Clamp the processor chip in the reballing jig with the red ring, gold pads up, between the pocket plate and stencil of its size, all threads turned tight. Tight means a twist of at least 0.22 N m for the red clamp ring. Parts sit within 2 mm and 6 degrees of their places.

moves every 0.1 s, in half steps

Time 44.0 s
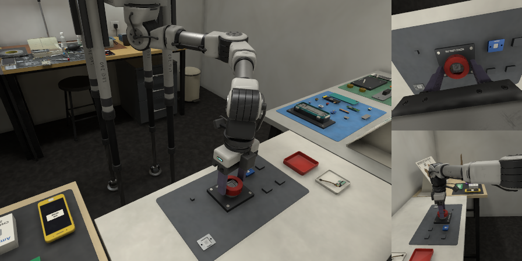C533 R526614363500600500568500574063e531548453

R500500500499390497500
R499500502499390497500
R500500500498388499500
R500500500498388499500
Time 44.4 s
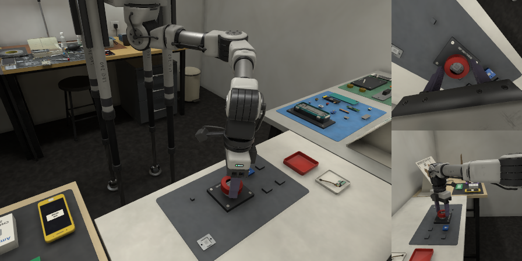C533 R526614363500600500490500600063e531547453

R500500500500390500500
R500500500498390499500
R500500500498390499500
R500500500498390499500
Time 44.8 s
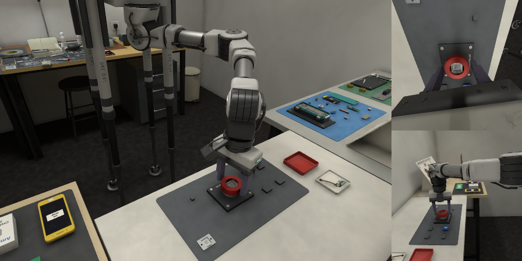C533 R526614363500600500420500560063e531546453

R500500500498390499500
R500500500498390499500
R502500501498388499500
R500500500500388500500
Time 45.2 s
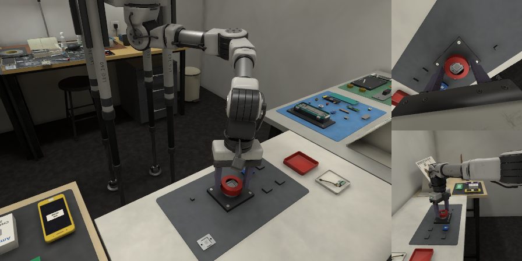C533 R526614363500600500402500480063e531545453

R500500500500390500500
R500500500498390499500
R500500500499390497500
R500500500500390500500
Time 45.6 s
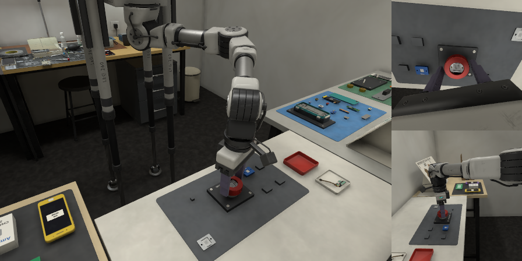C533 R526614363500600500449500414063e531544453

R500500500500390500500
R500500500499390497500
R500500500499390497500
R500500500498390499500
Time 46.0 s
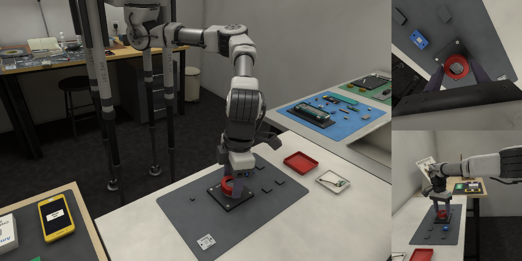C533 R526614363500600500530500405063e530542452

R500500500498390499500
R500500500500388500500
R500500500500396500500
R500500500500436500500
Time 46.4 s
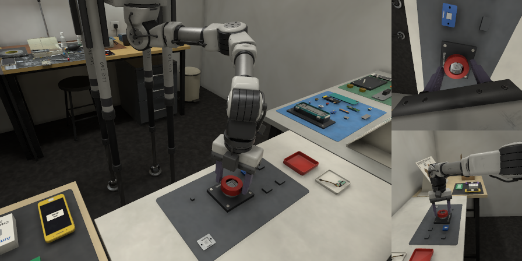C533 R526614363500600500590500457063e530540452

R498500499500478500500
Re508576510
R500500500500500500484
hold
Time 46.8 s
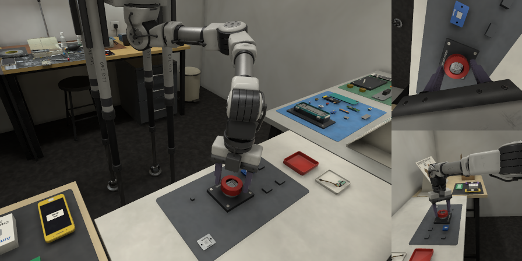C533 R526614363500600500594500466063e530540452

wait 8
R500498500
hold
hold
R500498500500548500500
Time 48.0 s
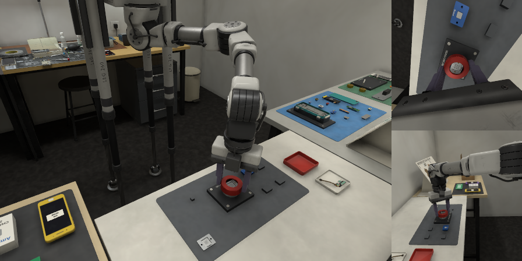C533 R526614363500600500594500466055e530540452

R500498500500594500500
R500498500500610500500
R500498500502610501500
R503498499502610501500
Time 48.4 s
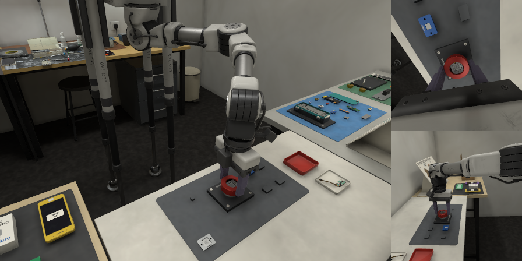C533 R526614363500600500544500410055e530541452

R503498499501610503500
R501498498502610501500
R501498498502610501500
R501498498502610501500
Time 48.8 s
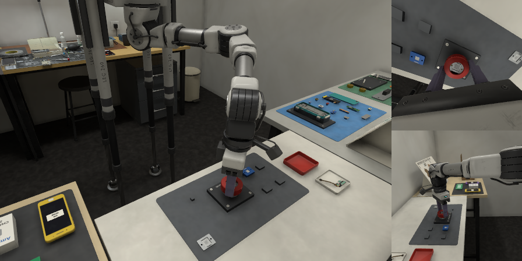C533 R526614363500600499463499407055e531543453

R501498498502610501500
R501498498503610499500
R501498498503612499500
R501498498502612501500
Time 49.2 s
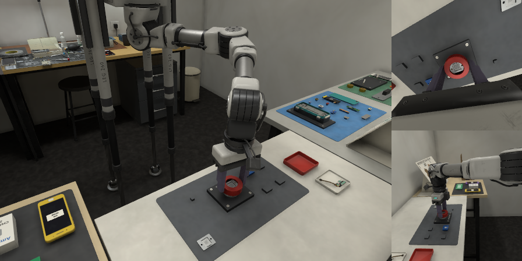C533 R526614363499600500406499465055e531544453

R501498498500610500500
R501498498500610500500
R501498498500610500500
R501498498500610500500
